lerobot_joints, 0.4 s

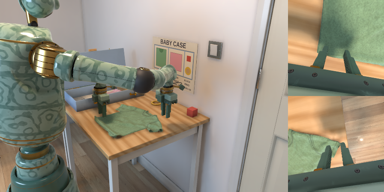R joints 83 38 -85 74 -130 97 7, 577 -263 90, 1 0 -100, 0 -100 0, 24. L joints 66 15 -86 108 97 -117 128, 359 9 51, 0 1 -100, -2 -100 -1, 40. Torso joints 299. Base. Camera -121 -1056 592, 54 76 -36, 81 -58 0
{"right_j1.pos": 82.6, "right_j2.pos": 37.7, "right_j3.pos": -85.4, "right_j4.pos": 73.8, "right_j5.pos": -130.4, "right_j6.pos": 97.0, "right_j7.pos": 7.2, "right_grip.pos": 22, "left_j1.pos": 65.7, "left_j2.pos": 15.4, "left_j3.pos": -86.1, "left_j4.pos": 108.1, "left_j5.pos": 96.7, "left_j6.pos": -116.5, "left_j7.pos": 127.8, "left_grip.pos": 37, "t1.pos": 299.5, "forward.pos": 0.0, "left.pos": 0.0, "turn_left.pos": 0.0}

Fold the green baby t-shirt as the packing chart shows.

{"right_j1.pos": 82.9, "right_j2.pos": 31.8, "right_j3.pos": -85.8, "right_j4.pos": 72.2, "right_j5.pos": -131.5, "right_j6.pos": 97.8, "right_j7.pos": 11.1, "right_grip.pos": 25, "left_j1.pos": 64.5, "left_j2.pos": 15.5, "left_j3.pos": -85.3, "left_j4.pos": 107.9, "left_j5.pos": 96.2, "left_j6.pos": -117.3, "left_j7.pos": 127.5, "left_grip.pos": 37, "t1.pos": 299.2, "forward.pos": -0.1, "left.pos": -0.1, "turn_left.pos": 0.0}
